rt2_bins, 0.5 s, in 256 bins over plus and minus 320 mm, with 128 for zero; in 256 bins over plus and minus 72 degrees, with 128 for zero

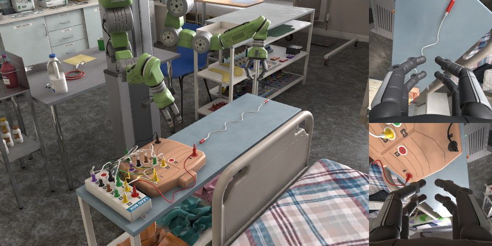R 483 -287 171, 14 30 -94, -90 43 0, 17, tips 18 -16 146, 18 16 146, -18 17 147, -18 -17 147. L 488 287 169, 14 -31 -94, 91 42 0, 17, tips 18 16 146, 18 -17 147, -18 -16 147, -18 17 146. Base. Camera 1399 -1186 855, -61 64 -48, 74 68 -3

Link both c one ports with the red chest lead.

0 128 128 128 128 128 128 221 128 128 128 128 128 128 128 128 128 128 128 128 128 128 128 128 128 128 222 128 128 128 128 128 128 128 128 128 128 128 128 128 168 128
